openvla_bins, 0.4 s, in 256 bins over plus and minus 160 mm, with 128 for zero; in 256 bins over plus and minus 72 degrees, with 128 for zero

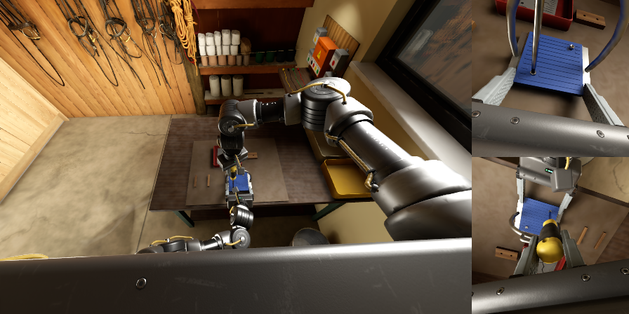R -13 57 703, -1 57 82, -84 44 -31, 32. L 15 167 837, -4 -35 94, 100 -4 2, 101. Base. Head -2 55. Camera 818, 0 -57 -82

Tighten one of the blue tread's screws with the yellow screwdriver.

128 125 124 128 127 127 1 128 128 128 128 128 128 212 128 128 128 128 128
